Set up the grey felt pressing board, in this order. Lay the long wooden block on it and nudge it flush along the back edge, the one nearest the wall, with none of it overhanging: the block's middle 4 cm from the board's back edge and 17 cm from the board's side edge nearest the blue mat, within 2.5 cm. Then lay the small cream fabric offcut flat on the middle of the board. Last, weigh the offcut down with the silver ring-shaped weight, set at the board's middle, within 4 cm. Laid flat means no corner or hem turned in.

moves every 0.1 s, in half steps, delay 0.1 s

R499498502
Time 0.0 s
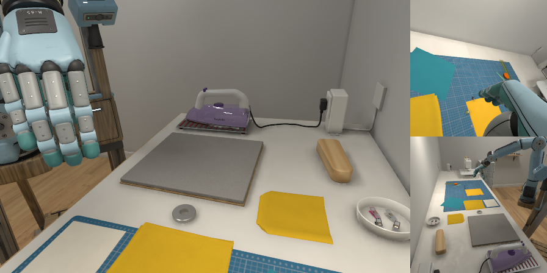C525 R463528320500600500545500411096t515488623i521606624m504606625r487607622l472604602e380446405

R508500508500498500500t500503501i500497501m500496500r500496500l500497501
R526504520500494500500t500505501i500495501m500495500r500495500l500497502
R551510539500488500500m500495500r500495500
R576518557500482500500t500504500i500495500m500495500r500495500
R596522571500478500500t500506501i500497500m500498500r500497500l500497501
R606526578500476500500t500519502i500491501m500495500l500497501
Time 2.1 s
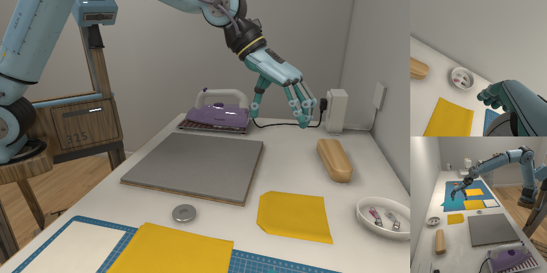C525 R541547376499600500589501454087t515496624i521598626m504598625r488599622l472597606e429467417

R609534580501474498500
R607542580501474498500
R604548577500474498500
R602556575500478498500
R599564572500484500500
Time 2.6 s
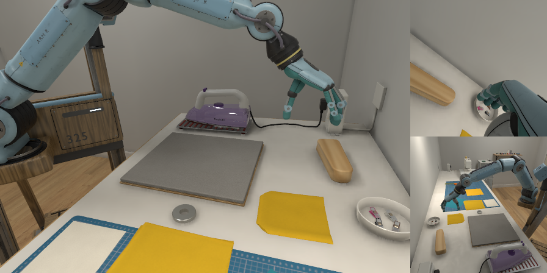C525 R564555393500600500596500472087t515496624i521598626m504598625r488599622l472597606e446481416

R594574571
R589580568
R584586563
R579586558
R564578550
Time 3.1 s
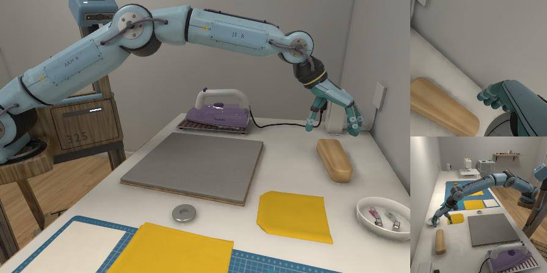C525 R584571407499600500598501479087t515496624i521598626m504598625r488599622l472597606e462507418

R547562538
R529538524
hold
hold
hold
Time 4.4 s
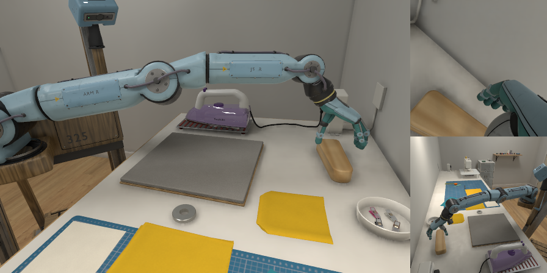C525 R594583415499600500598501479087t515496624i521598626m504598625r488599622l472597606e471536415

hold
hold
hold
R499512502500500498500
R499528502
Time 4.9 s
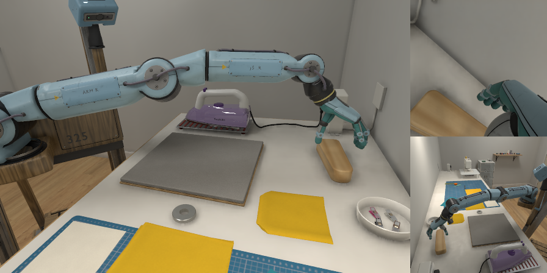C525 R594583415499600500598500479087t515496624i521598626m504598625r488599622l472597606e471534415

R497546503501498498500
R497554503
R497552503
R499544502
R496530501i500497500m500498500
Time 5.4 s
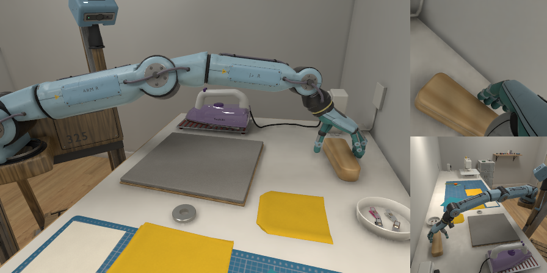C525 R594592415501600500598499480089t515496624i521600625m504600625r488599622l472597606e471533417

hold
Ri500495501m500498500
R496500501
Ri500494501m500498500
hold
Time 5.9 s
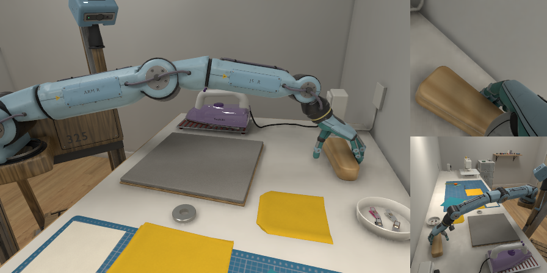C525 R594596415501600500598499480089t515496624i521601625m504599625r488599622l472597606e471534418

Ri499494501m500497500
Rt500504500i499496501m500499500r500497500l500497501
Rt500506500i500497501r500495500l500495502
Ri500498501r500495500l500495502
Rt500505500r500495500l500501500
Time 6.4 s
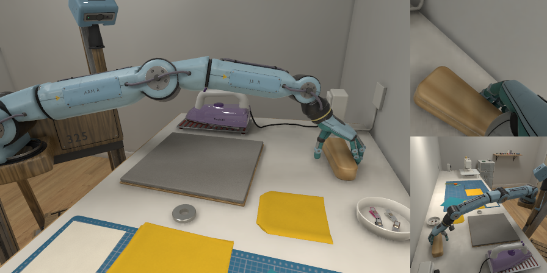C525 R594596415501600500598499480082t515500624i521597625m504598625r488595622l472593608e471535418

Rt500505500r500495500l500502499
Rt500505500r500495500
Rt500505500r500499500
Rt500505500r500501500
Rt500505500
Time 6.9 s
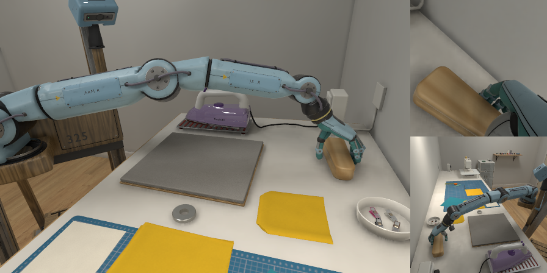C525 R594596415501600500598500479075t515507624i521597626m504598625r488591622l472594607e471535418

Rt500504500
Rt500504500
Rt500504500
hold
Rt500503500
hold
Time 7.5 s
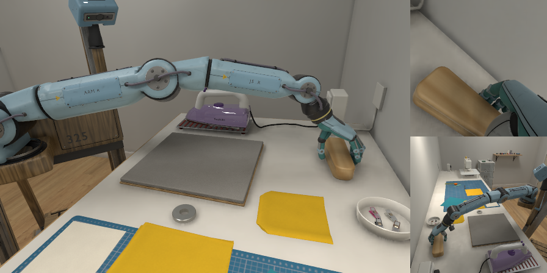C525 R594596415501600501598500479068t515515624i521597626m504598625r488592622l472594607e471535418

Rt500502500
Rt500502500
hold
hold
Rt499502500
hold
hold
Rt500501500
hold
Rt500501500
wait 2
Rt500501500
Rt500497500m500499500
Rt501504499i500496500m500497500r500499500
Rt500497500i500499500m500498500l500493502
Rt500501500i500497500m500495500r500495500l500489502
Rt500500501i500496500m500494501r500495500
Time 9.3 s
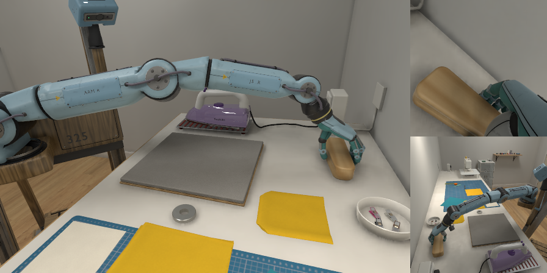C525 R594596415501600501598500479061t515519624i521595626m504596625r488591622l473590608e471535418

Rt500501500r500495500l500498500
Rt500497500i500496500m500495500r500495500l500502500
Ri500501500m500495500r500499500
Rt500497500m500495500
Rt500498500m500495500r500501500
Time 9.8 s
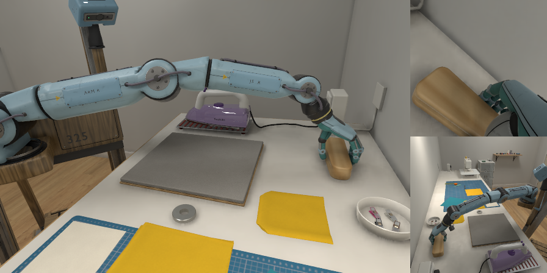C525 R594596415501600501598500479058t515516624i521591626m504588625r487585622l472587609e471535417

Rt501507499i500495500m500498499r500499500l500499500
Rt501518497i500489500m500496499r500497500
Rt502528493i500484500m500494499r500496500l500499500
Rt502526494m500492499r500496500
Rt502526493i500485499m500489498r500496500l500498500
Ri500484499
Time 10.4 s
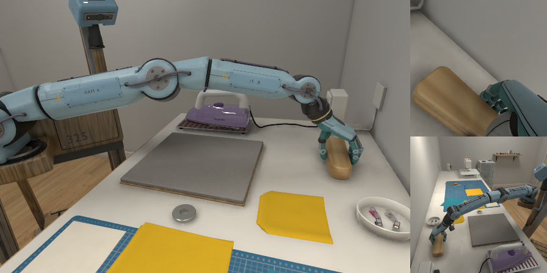C525 R594596415501600501598500479053t515519624i521588626m504586625r487584622l473586609e471535418

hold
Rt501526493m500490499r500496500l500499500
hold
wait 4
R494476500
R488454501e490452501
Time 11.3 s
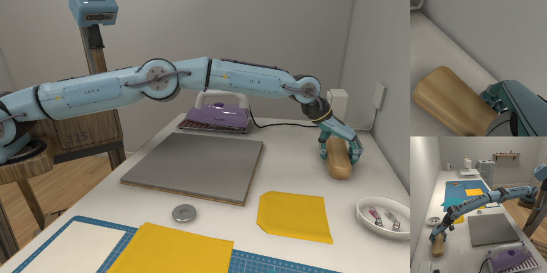C525 R594596415500600501598500479053t516519624i521588625m504586625r487583622l473583609e471535418

R471428501
R452420500
R423436499
R401458498500502500500
R380482499
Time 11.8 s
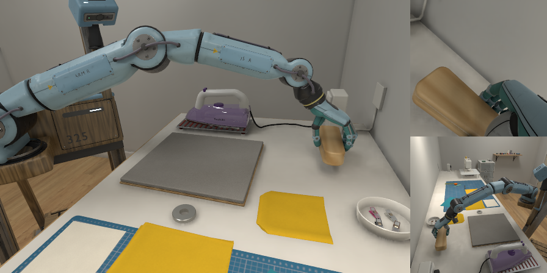C525 R586584415501600501598499479053t516519624i521588625m504586625r487583622l473583609e466515420

R366490499t500526493r501496499
R357496497
R353496496499502502500
R353496496
R353496496
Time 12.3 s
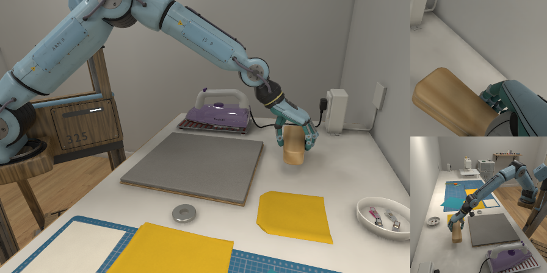C525 R558583414501600500598499478053t515519624i521588625m504586625r488583621l473583609e449487425

R354496496
R355498498500502502500
R370502498
R388508499
R419518500
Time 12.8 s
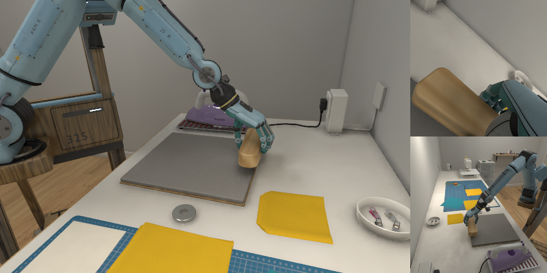C525 R529583414500600500597500477053t515519624i521588625m504586625r488583621l473583609e431470427

R448528499
R471534499
R485538500
R494528500
R498516500
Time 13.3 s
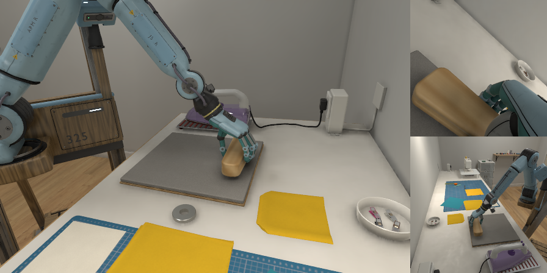C525 R520590414500600500597500477053t515519624i521588625m504586625r488583621l473583609e428468428

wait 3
Rt499519496i500490500m501493499r500497500
Rt500506499i500497500m500498500r500499500
Rt500499500i500501500m500501500r500501500
Rl500501500
Ri500501500m500501500r500501500l500502500
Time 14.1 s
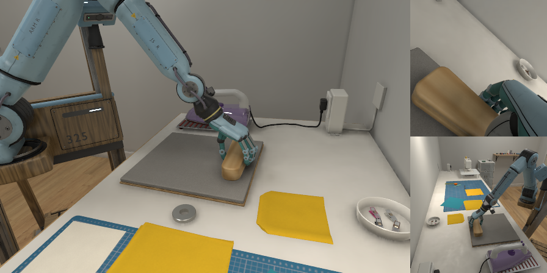C525 R520592414500600500597500477056t515517624i521589625m504587625r488584621l473583609e430469428

Rt500499500i500501500m500501500r500501500l500502500
Rt500497500i500503500m500504500r500504500
Rt500491500i500507500m500507500r500507500l500504500
R498500500t500486500i500508500m500508500r500509500l500506499
Ri500505500m500505500r500505500
Ri500501500m500501500r500501500l500503499
Ri500498500m500499500
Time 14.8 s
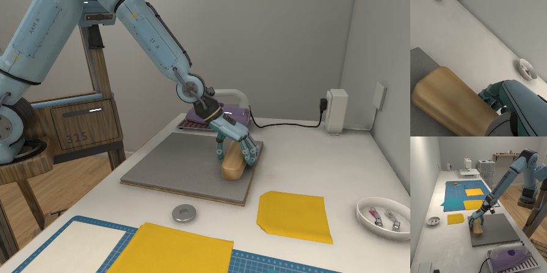C525 R520592414500600500597500477078t515504624i521598625m504595625r488594621l473590608e430469428

Rm500498500
Ri500497500m500497500
hold
Ri500497500m500498500
Ri500497500e500498498
Re499498496
Re500498492
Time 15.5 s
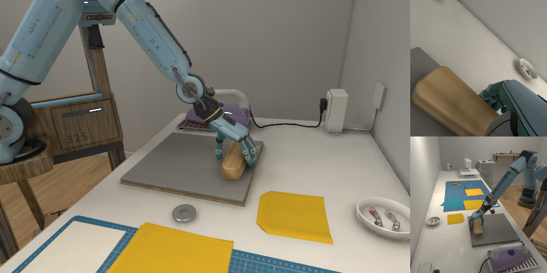C525 R520592414500600500597500477075t515502624i521592625m504592625r488593621l473592608e430469428

Re500498492
Re499498490
Re499498488
Re500496485
Re501496481
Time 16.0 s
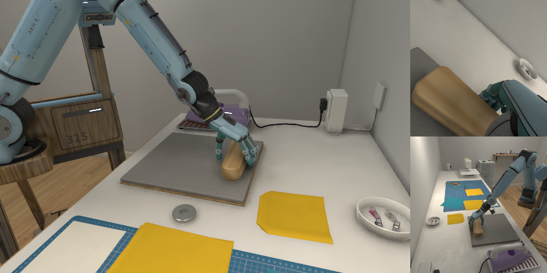C525 R520592414500600500597500477075t515502624i521592625m504592625r488593621l473592608e430469426

Re502496475
Re502496467
R502496501498504499500e503498470
R513496509498510499500e505504497
R522496515498518499500e512510514
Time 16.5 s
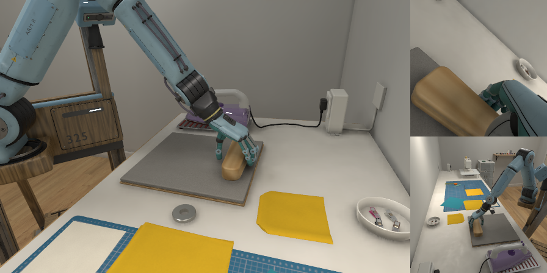C525 R520592414500600500597500476075t515502624i521592625m504592625r488593621l473592608e430468421

R528498513500518500500e516514515
R527498508500516500500
R525500500
R524498496
R525498492
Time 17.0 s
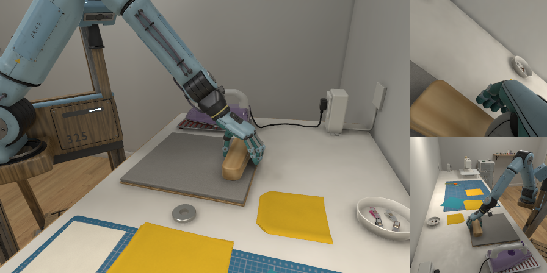C525 R526592415500600499594499466077t515500624i521592625m504592625r488593621l473592608e433470422

R519496493t500503500
R504492499
R489480505
R485460506t500503501
R485440500t500501501
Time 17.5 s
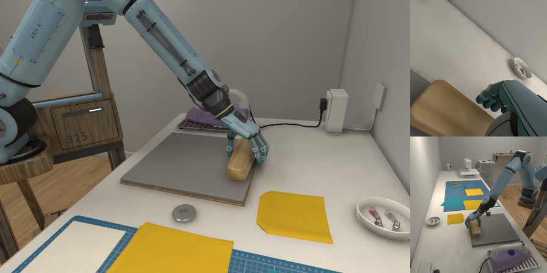C525 R528590415500600499594499466075t515502624i521592625m504592625r488593621l473592608e434471419

R481424488
R473422482t500499500
R470434481
R475452484
R483474490
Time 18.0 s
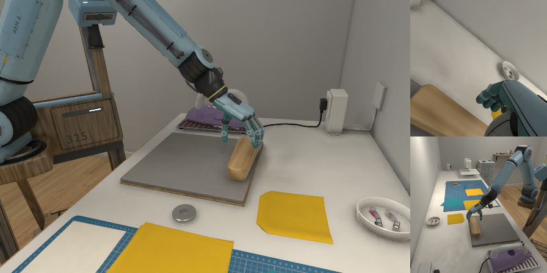C525 R523576412501600499594499466075t515502625i521592625m504592625r488593621l473592608e425463411

hold
R496496501
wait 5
R499500502
hold
hold
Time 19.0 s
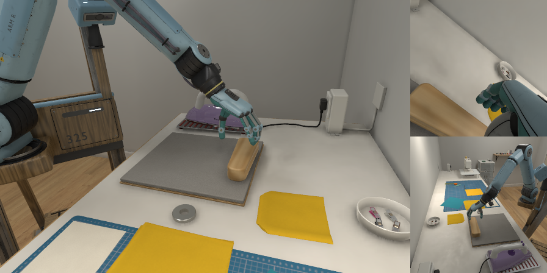C525 R522574411500600499594499466075t515502625i521592625m504592625r488593621l473592608e422461409

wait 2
Rt500499500i500501500m500498500
Rt500496500i498505500m500481494r500489499l500497501
Rt500491500i496510500m501462478r500467489l502477502
Rt500488499i495512499m502458460r502451465l506452486
Rt500490498i496508498m502472458r503461451l506451460
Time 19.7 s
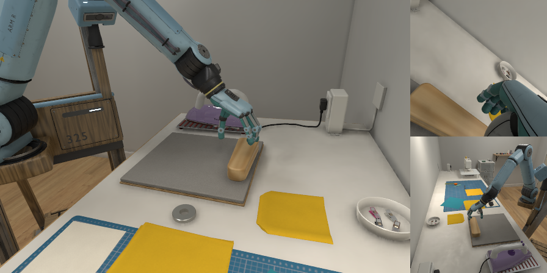C525 R522575411500600499594499466072t515497625i519598626m504571618r487579619l473585610e422461409

Rr502481461l503472452
Rl501494470
R500498500m500500496l500502490
Rt500501500i500499500r500501496l501502495
R488498493500506500500t500504501i500496501r500501496l500501496e492496510
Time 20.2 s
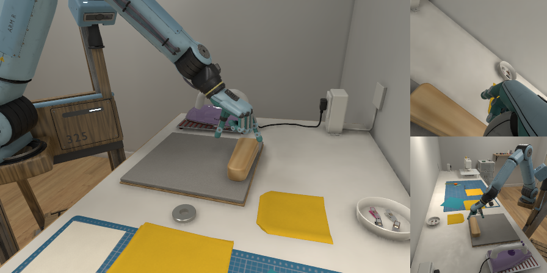C525 R522575411500600499594499466072t515488623i515606624m506543576r490539570l479538563e422461409

R470500481500516500500t500507502i500493502
R448500468500528500500t500509501i500491501
R435500457500538500500t500511501i500490501
R426500451500544500500t500511500i500490500
R423502447500546500500t500510500i500490500
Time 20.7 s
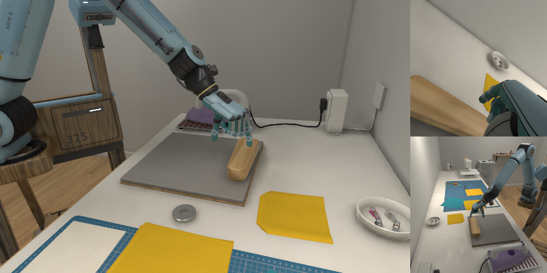C525 R515575407500600500589499454056t515498625i515595625m506544575r490540566l478539560e419459412

R421502448500548500500t500510500i500489500
R421504448500548500500t500510500i500489500e469486508
R421502448500548502500t500510500i500489500e471486507
R421504448500546502500t500509500i500489500
R423502447500546502500t500509500i500489500
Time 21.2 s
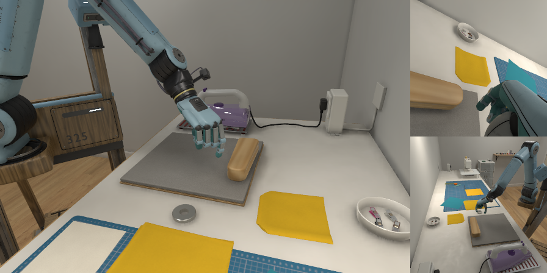C525 R499576396501600500568500426033t515513625i515578626m506544575r490540566l478539560e412456414

R423502447498546500500t500509500i500489500
R423504447498546500500t500510500i499494500
R421502448498546500500t500502499i500497499
R421502448500548502500t501510497i501489497m500500498r500500499l500500499
R421502448500548502500t500502500i500499500m500500499r501500500l501500500
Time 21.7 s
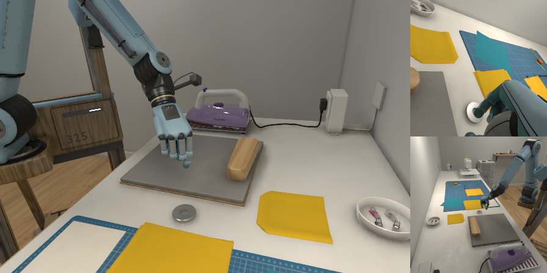C525 R483577384500600500540500408013t515526625i515565625m506544575r490540566l478539560e406453413

R423504449500546502500t500504499i500497499r500500499
R423504449500546500500t501513497i502489497m500500498r500500498l500501498
R423504447500546500500t500500501i500502501m500500501r499500500l500500501
R421502448500548500500t500503500i500498500m500500501l500500501
R423504447500546502500t499493502i498509502r500500502e490498492
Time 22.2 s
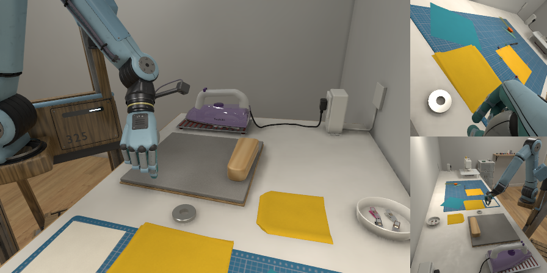C525 R467578373500600500506500400000t516537622i517555623m506544572r490540565l479539558e403452410

R423508449500546502500e496498493
R423516449500540500500
R421526448500530500500
R418540444498518500500
R415554443t500499500i500501500
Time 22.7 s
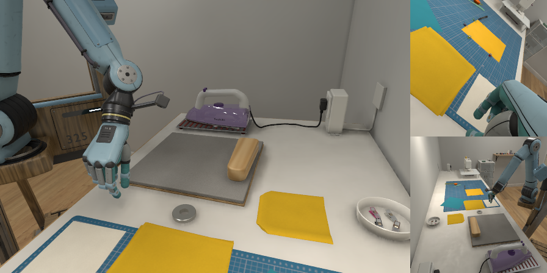C525 R451580362500600501476501403008t515530624i515563625m506544574r490540566l479539560e401451407

R425562449t500498500i500503500
R441562461500502500500
R464558478
R481550490e561528505
R493536498
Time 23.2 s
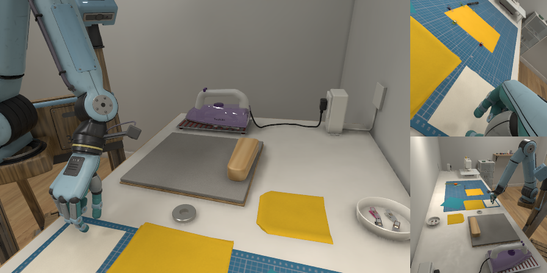C525 R437593352500600500472500404011t515528624i515566625m506544574r490540566l479539560e410455404

hold
R499506502
hold
hold
hold
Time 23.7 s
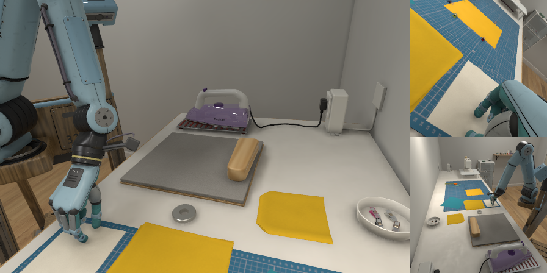C525 R436598352500600500471500404012t515528624i515566625m506544574r490540566l479539560e416458405

Rt500499500
R500504500
R500510502
R500516502
R499516502
Ri500501500
R499512502t501504500i500498500r500500499l500500499
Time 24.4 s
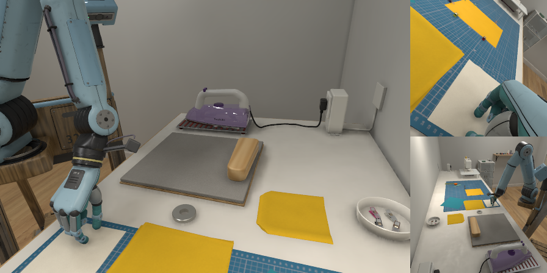C525 R436598352500600500471500404012t514528624i515566625m506544574r490540566l479539560e417458405

R499508502t501508499i501493499m500500497r500500497l500500498
R499506502500498502500t501512498i501490498l501500497
Rm500500497r500500497
Rt501509498i501492498m500500497r500500497l501501497
Rt501507498m500500497r500500497
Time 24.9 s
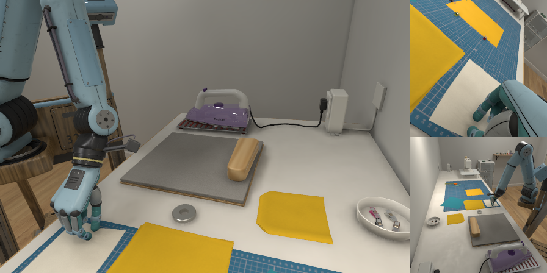C525 R436599353500600501472501404000t515535623i516557623m506544571r490540563l479539557e417458405

Ri500497500m500500497r500500497l500500498
Rt501505499i500497500m500500497r500500497l500500498
Rm500500497l500500498
R500504500t501505499i501497499m500500497r500501497l500501498
Rt501506499i501496499m500500497l500501498
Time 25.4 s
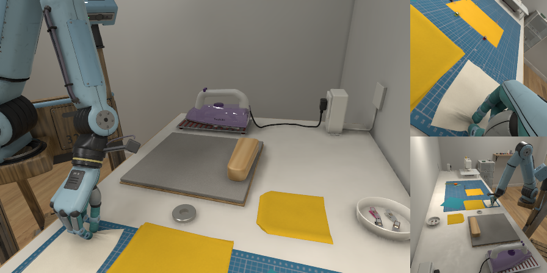C525 R436599352500600500472500404000t515538622i517554623m507544566r490540559l479540553e417458405

R500502500
Rm500501498r500501499l500501499
Rt501507498l500501499
Ri500495499r499501499
R498502500r499501499
Rr499502499
Rt501508498i501495498
Rr500501500
R498498500
Ri501494498e493498481
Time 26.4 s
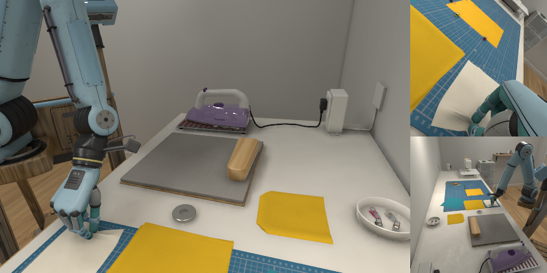C525 R436599352500600500472500404000t515539623i517554624m507545563r490543556l478542551e417458405

Re490496468
Re487496456
Re484496454
Re484498454
Re484498454
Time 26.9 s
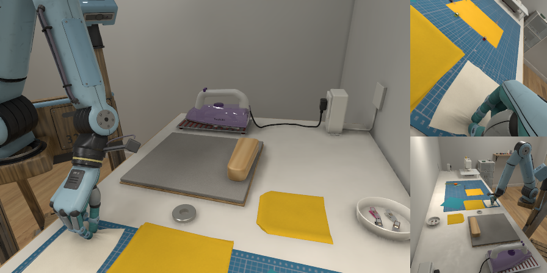C525 R436598352500600500472500404000t515540623i517554624m507545563r490543556l478542551e415457399

Re486500454
Re486500454
Re484502454
Re484502454
Re484504454
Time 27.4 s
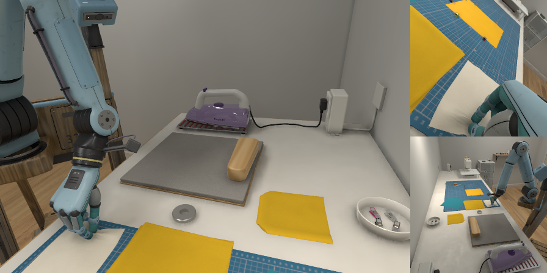C525 R436598352500600500472500404000t515540623i517554624m507545563r490543556l478542551e412457390

Re484504454
Re484504454
R501488506
R501472512
R505450519t501507498
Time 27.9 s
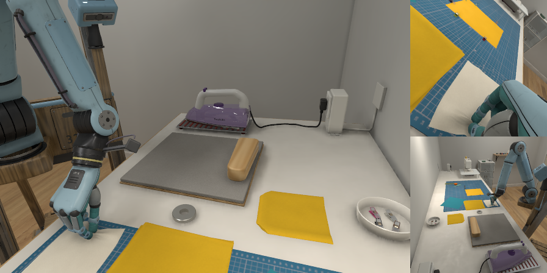C525 R436598352500600500472500404000t515540623i517554624m507545563r490543556l478542551e408457381

R506432523
R513430536
R519436551500502500500i501493498
R533456572t501507498
R543476590500504500500t501508497
